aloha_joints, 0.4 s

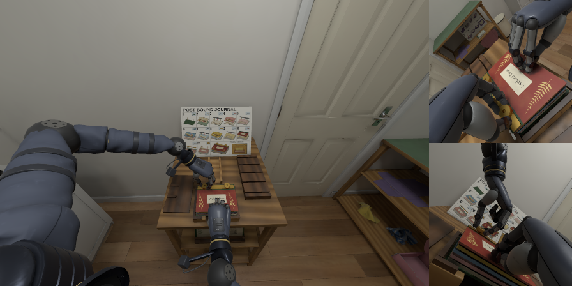R joints -12 0 -54 111 -68 -37 56, 398 121 77, 68 25 -69, 65 24 72, 0, tips 12 49 121, 21 49 125, 3 53 127, -13 46 121, -28 49 109. L joints 95 55 -120 103 122 -38 -58, 476 191 85, 0 -1 -100, -14 99 -1, 14, tips 17 -32 124, 24 -64 125, 4 -57 124, -10 -43 56, -22 -42 51. Torso joints 757. Base. Camera 132 28 630, 74 25 -63, 32 -95 0
[1.663, 0.968, -2.097, 1.790, 2.133, -0.657, -1.012, 0.14, 0.017, -0.032, 0.124, 0.024, -0.064, 0.125, 0.004, -0.057, 0.124, -0.010, -0.043, 0.056, -0.022, -0.042, 0.051, -0.208, -0.004, -0.941, 1.933, -1.188, -0.638, 0.985, 0.00, 0.012, 0.049, 0.121, 0.021, 0.049, 0.125, 0.003, 0.053, 0.127, -0.013, 0.046, 0.121, -0.028, 0.049, 0.109, 0.757, 0.000, 0.000, 0.000]

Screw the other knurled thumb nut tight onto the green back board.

[1.619, 0.931, -2.036, 1.720, 2.203, -0.791, -1.211, 0.00, 0.015, -0.070, 0.105, 0.020, -0.041, 0.116, 0.005, -0.045, 0.118, -0.010, -0.043, 0.056, -0.022, -0.042, 0.051, -0.206, -0.004, -0.938, 1.924, -1.188, -0.635, 0.991, 0.00, 0.015, 0.048, 0.121, 0.021, 0.044, 0.124, 0.004, 0.047, 0.124, -0.013, 0.046, 0.121, -0.028, 0.049, 0.109, 0.758, 0.000, 0.000, 0.000]
